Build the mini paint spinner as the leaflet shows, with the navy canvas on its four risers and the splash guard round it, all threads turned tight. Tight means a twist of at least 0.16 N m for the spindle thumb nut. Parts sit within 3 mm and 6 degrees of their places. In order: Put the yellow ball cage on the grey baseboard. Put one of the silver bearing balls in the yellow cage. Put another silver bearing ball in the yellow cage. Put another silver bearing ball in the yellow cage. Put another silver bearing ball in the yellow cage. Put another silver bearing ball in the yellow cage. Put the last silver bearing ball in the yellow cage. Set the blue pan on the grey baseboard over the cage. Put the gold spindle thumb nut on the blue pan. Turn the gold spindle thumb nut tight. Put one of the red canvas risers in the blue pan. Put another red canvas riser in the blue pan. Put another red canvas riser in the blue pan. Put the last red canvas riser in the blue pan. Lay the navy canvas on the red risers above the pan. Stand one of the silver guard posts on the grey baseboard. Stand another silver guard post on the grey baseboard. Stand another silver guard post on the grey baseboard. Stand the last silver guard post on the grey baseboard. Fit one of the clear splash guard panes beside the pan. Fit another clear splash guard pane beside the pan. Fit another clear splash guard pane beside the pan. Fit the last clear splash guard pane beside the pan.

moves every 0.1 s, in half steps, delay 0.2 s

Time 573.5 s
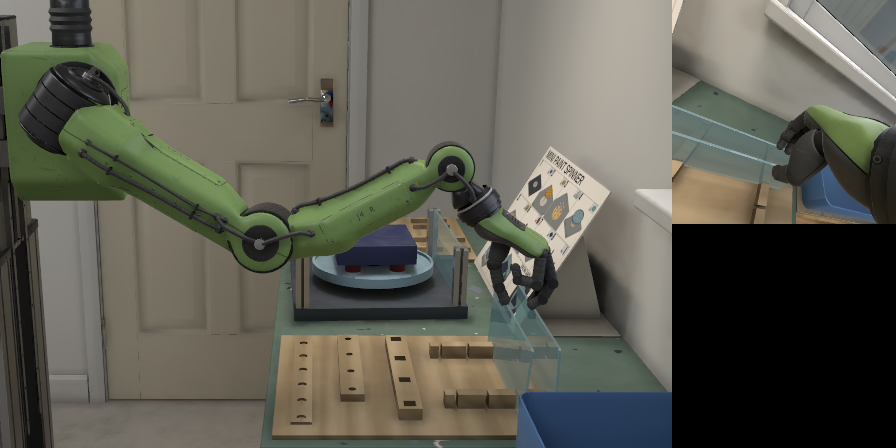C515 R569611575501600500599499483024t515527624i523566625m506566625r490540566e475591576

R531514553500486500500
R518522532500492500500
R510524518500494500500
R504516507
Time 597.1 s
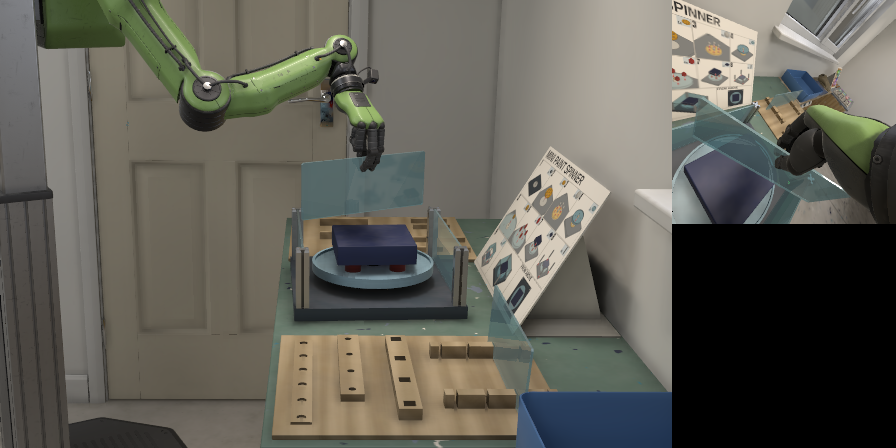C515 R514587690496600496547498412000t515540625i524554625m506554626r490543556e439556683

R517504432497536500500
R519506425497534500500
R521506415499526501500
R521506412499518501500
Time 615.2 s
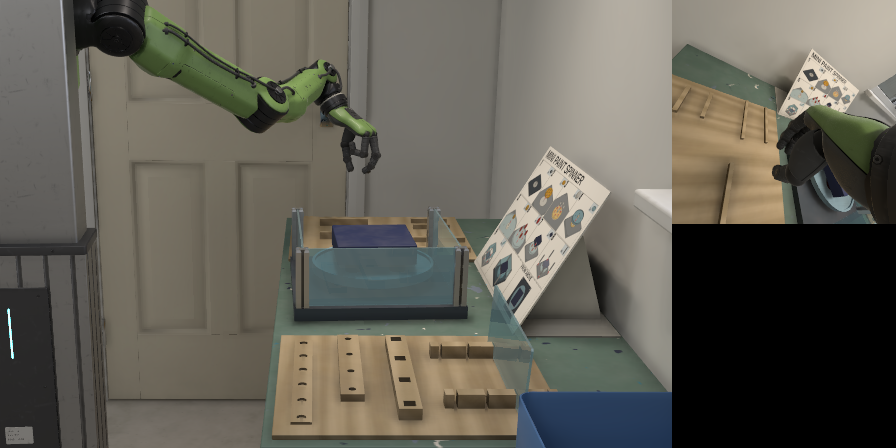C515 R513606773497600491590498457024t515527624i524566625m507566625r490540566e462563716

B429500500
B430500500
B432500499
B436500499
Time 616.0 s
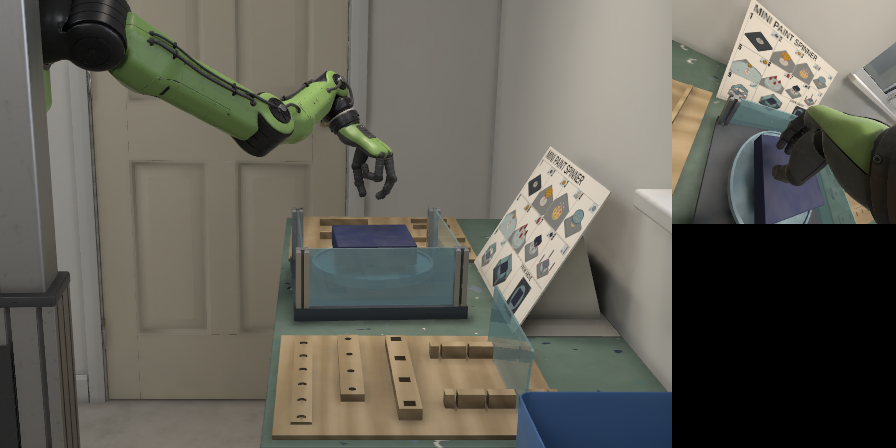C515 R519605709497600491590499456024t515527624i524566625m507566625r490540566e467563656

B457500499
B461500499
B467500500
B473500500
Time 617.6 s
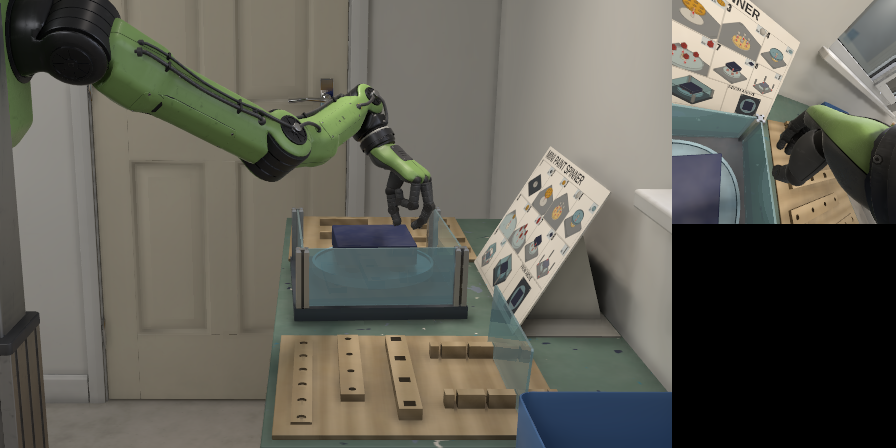C515 R533605657497600491585498448024t515527624i524566625m507566625r490540566e477563607

R500500497 B500500424
B500500422
B500500421
B500500421
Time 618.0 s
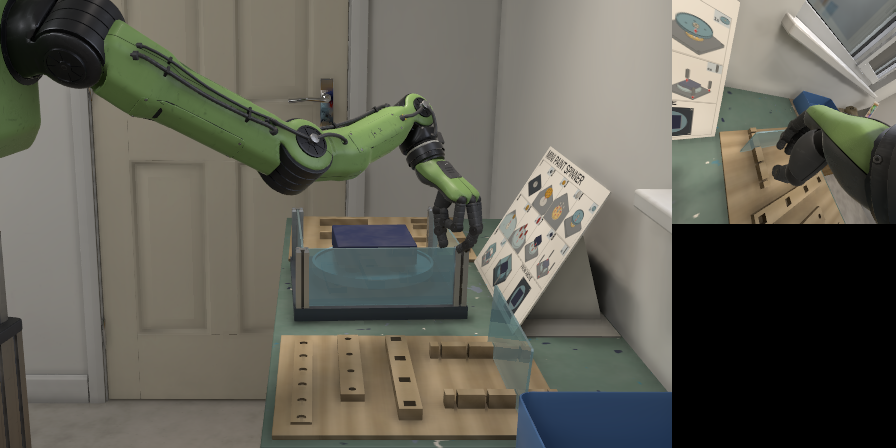C515 R550606623495600492573498432024t515527624i524566625m507566625r490540566e486563584

B500500423
B500500427
B500500433
B500500440
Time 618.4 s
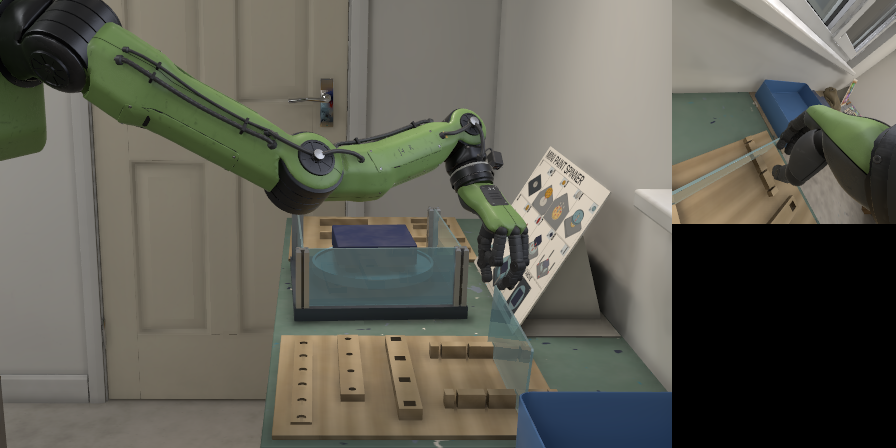C515 R561606573493600494552498415024t515527624i524566625m507566625r490540566e489563556

B500500448
B500500457
R499498501 B500500467
R498498504 B500500479
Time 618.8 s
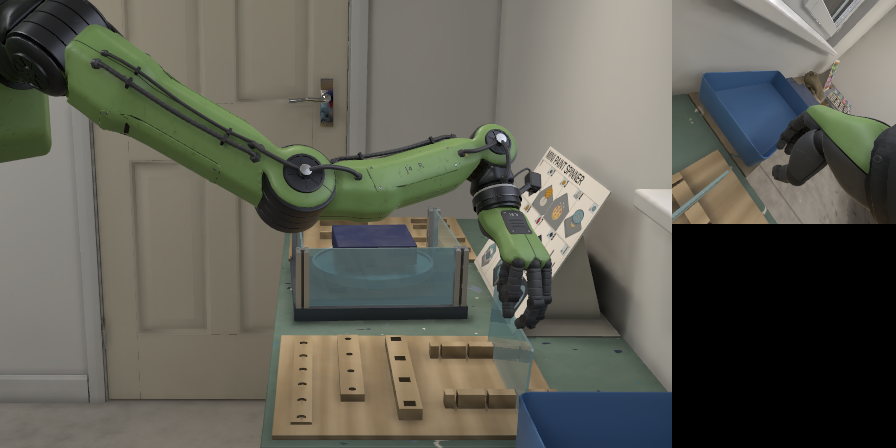C515 R561606541492600495538498407024t515527624i524566625m507566625r490540566e487563534

B500500490
R498500504
hold
hold
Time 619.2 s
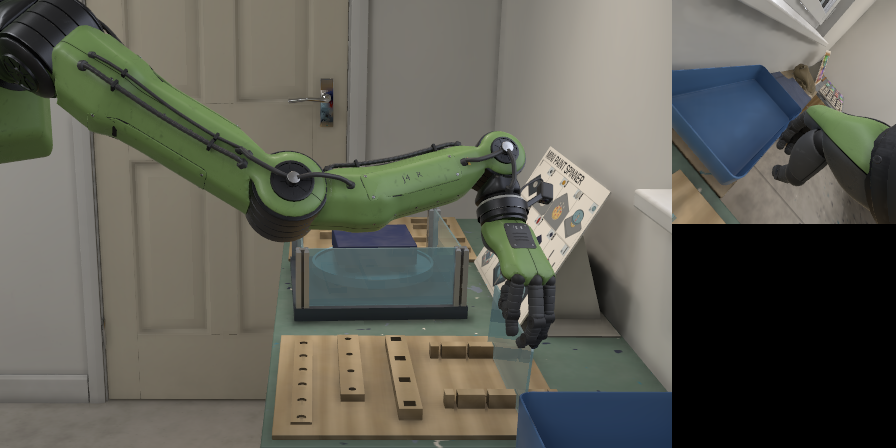C515 R559605524492600496529499404024t515527624i524566625m507566625r490540566e485563526

hold
R501502510500492500500
R501502523500484500500
R502504536501476499500
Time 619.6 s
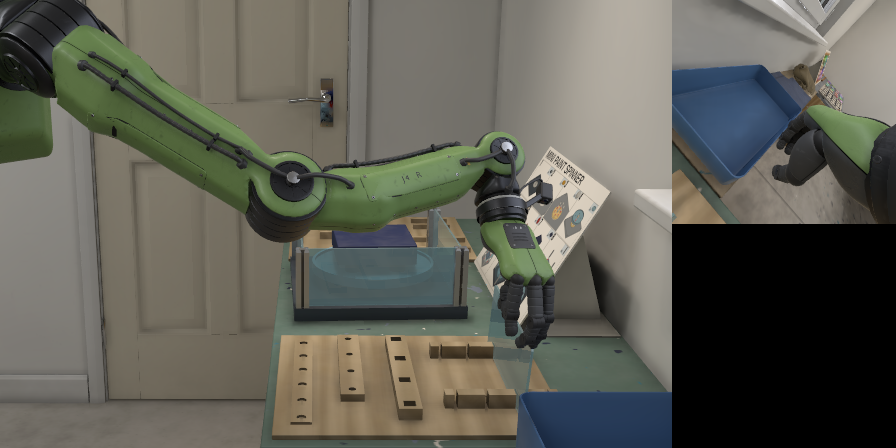C515 R559606525492600496529498404024t515527624i524566625m507566625r490540566e485563526

R504508544501468499500
R506510548501464499500
R507508550501464499500
R507508553501464499500
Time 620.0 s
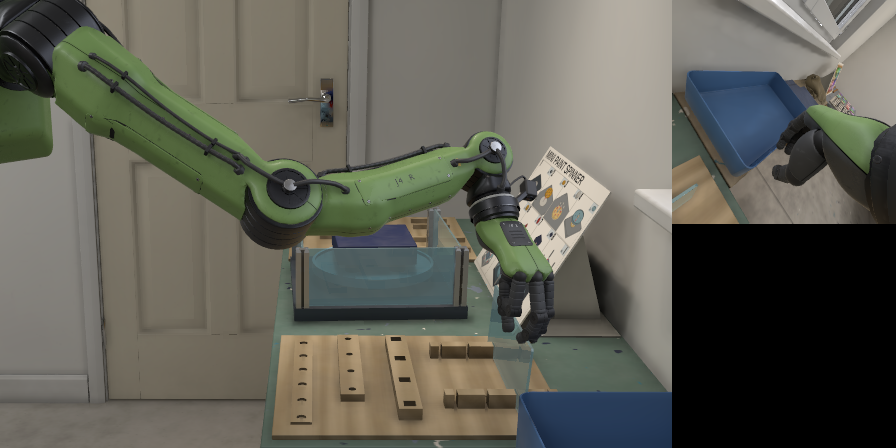C515 R560607531493600495545499411024t515527624i524566625m507566625r490540566e483566526

R507508556501462499500
R508508557501462499500
R508510557501464499500
R508512563503464497500
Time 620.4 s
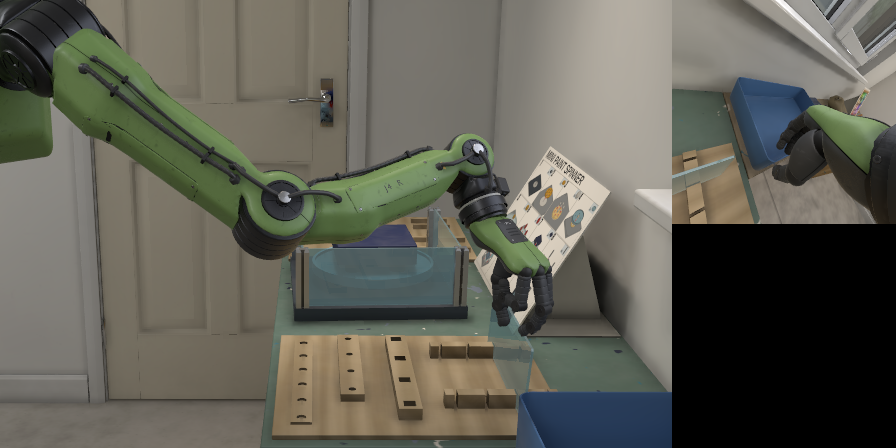C515 R561608542495600494568499427024t515527624i524566625m507566625r490540566e481570528

R507512566503462497500
R509510570501462499500
R510510574503464500500
R509512580504464499500
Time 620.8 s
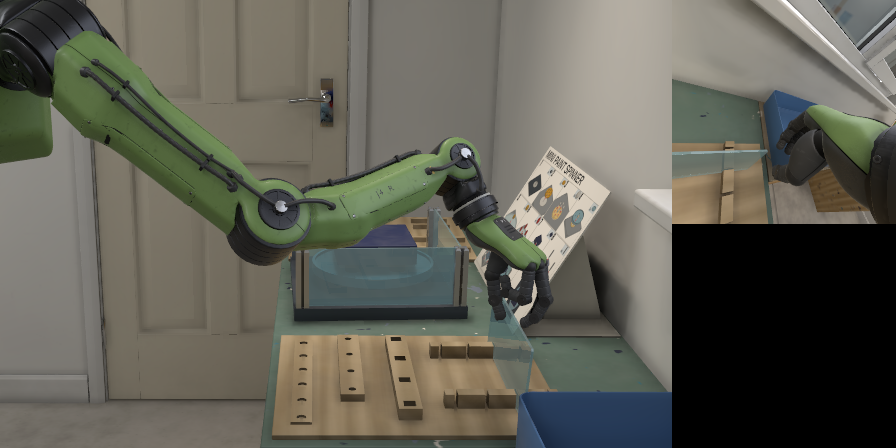C515 R563611555498600494586499449024t515527624i524566625m507566625r490540566e479573532

R509514583504464499500
R511516584504464499500
R509516583504466499500
R509514567501474499500
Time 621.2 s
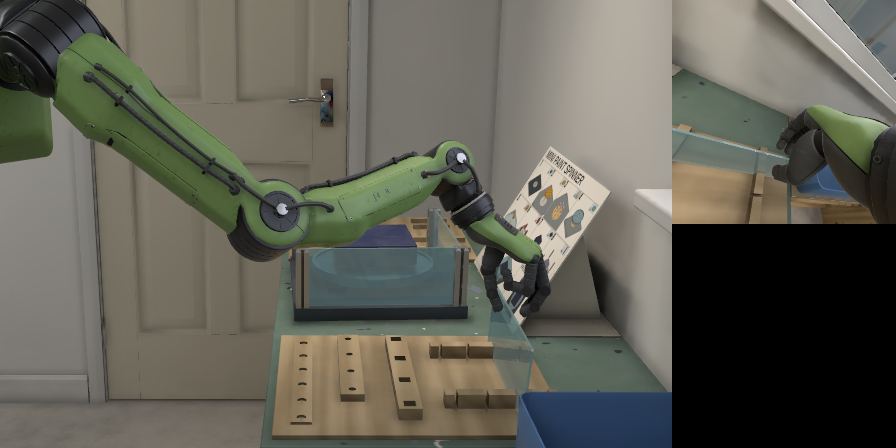C515 R565613572500600496597499474024t515527624i524566625m507566625r490540566e479574540

R506510548501482499500
hold
hold
R500500500
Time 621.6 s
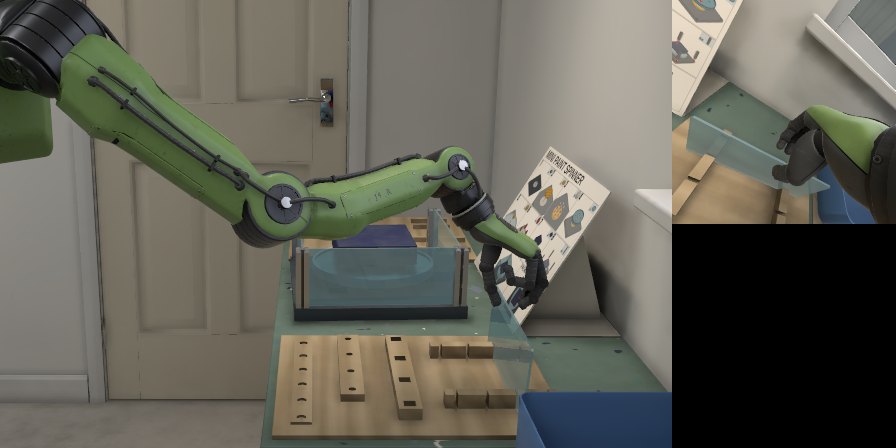C515 R567616586501600497600499494024t515527624i524566625m507566625r490540566e479573550

hold
hold
R499500501500500500500
R500502500
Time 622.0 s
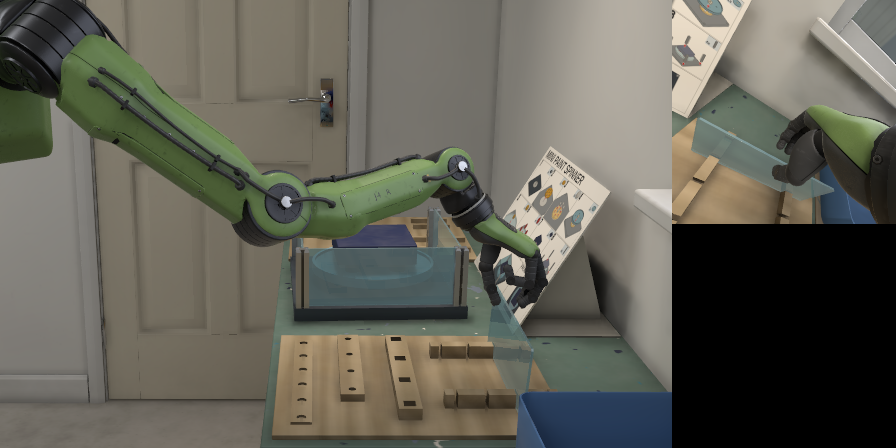C515 R567617587501600498600499495024t515527624i524566625m507566625r490540566e479573550

R504510499501498499500
R507518496502498496500
R506530498
R503538497500498500500
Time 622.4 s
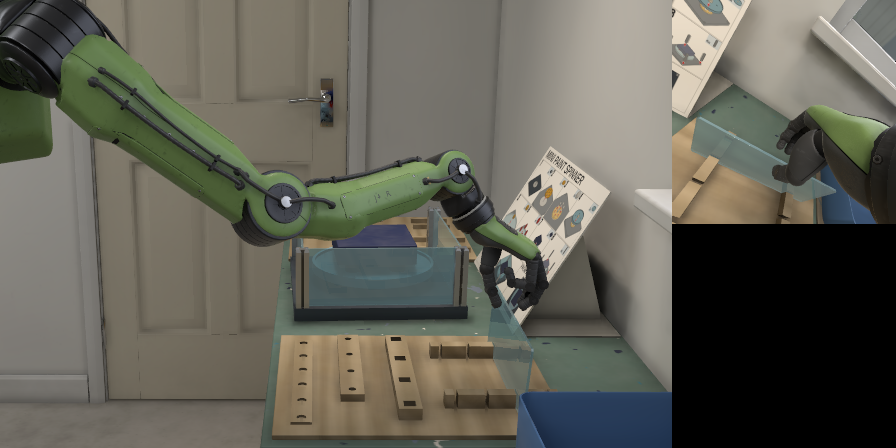C515 R568618587502600498600498495024t515527624i524566625m507566625r490540566e479573550

R500536500501498501500
R500528500
R499514501
hold
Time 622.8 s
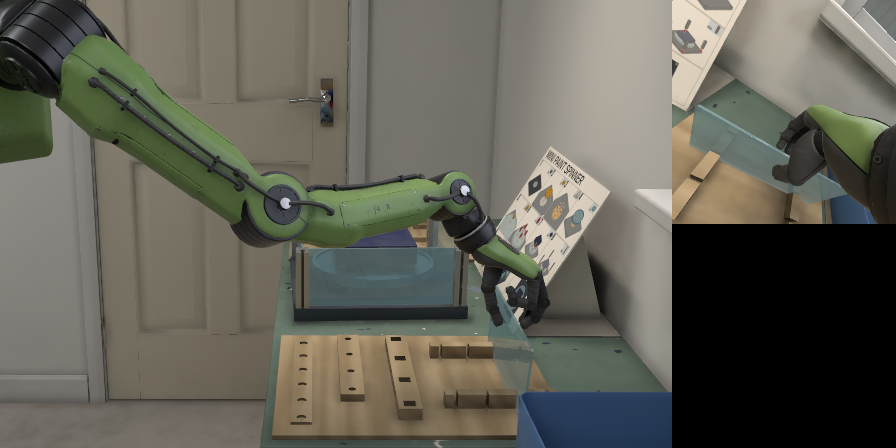C515 R568626587502600499600498496024t515527624i524566625m507566625r490540566e478574551

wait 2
R500500500
hold
Rt500504500i500495500m500496500
hold
Rt500504500i500495500m500496500
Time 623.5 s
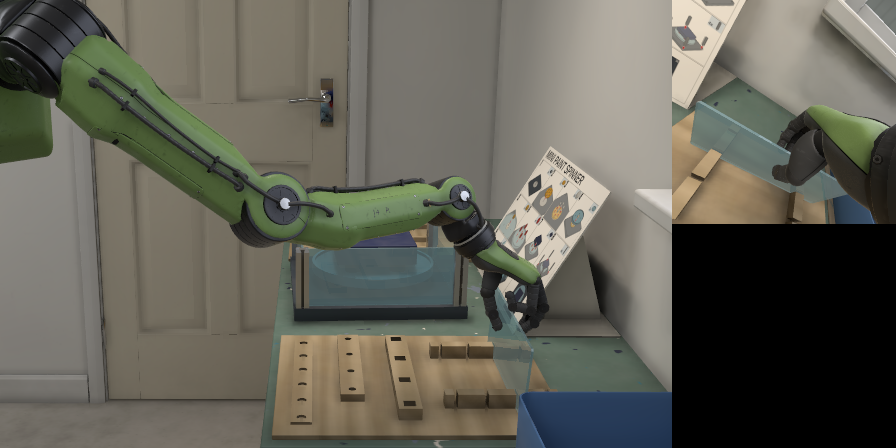C515 R568627587502600499600498497024t515527624i524566625m507566625r490540566e478574551

Rt500504500i500495500m500496500
Ri500495500m500496500
Rt500504500i500495500m500496500
Rt500504500i500495500m500496500
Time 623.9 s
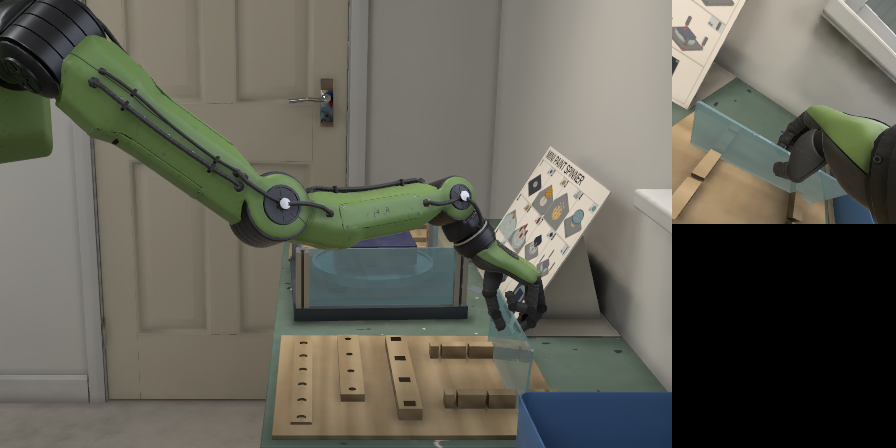C515 R568627587502600500600498497013t515533624i524559625m507561625r490540566e478574551

Rt500504500i500495500m500496500
Rt500504500i500495500m500495500
Rt500504500m500495500
Rt500499500i500499499m500495500
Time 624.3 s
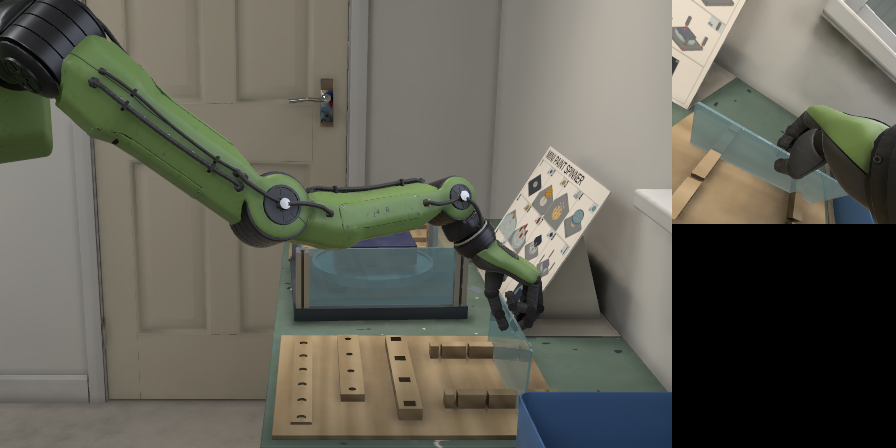C515 R568627587502600500600498497004t515536624i524554626m507556625r490540566e478574551

Rt501505498i499497498m499499499
Rt501510497i499495498m499498498r500500497
Rt501514495m499498497
Rt501512496i499495498m500496498r500500497
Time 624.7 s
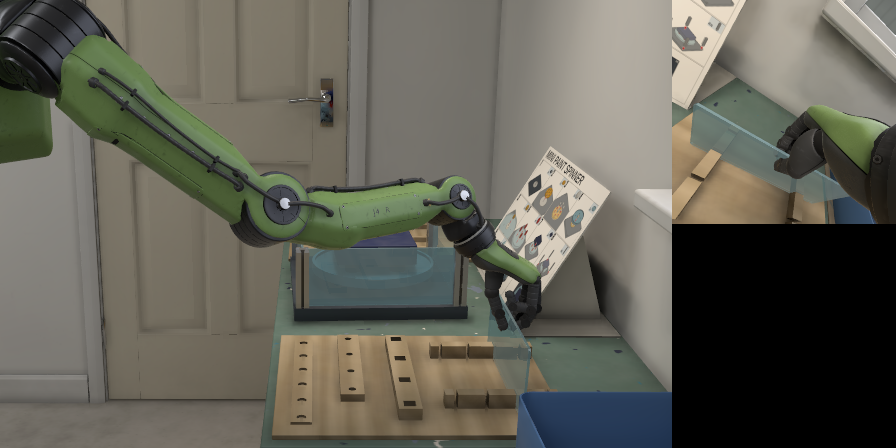C515 R568626587502600499600498497001t515536624i524552625m506553625r490540566e478574551

Ri498494498r500500497
Ri498493498
Rr500500497
hold
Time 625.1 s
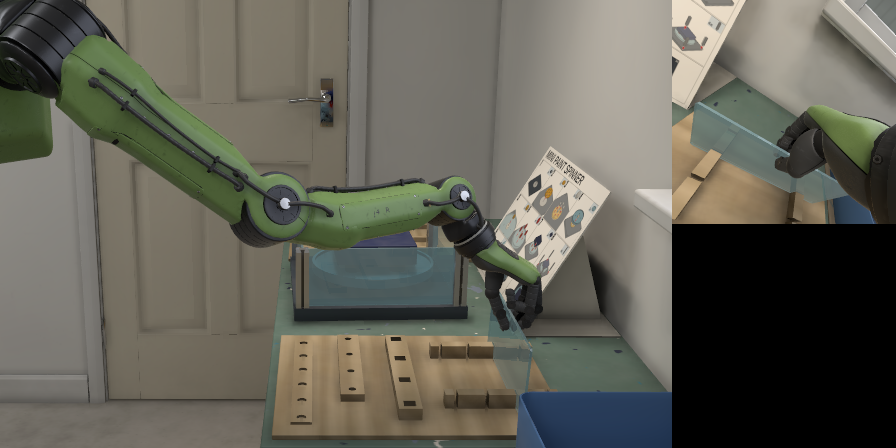C515 R568627587502600500600498496000t515538624i524552626m507554625r490540562e478574551

Rr500501497
hold
R501502501
Rr500501498
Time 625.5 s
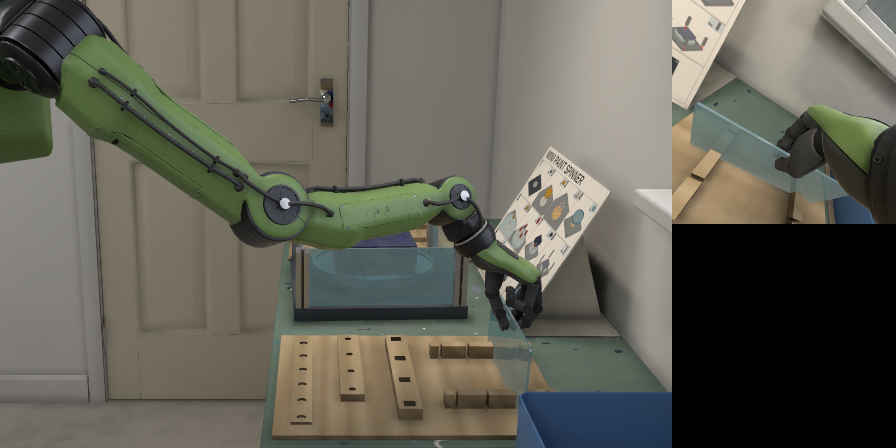C515 R568626587502600500600498496000t515538624i524552626m507554625r490541558e478574551

hold
hold
R499498501
R499488501e500488500
R500474500e501472501
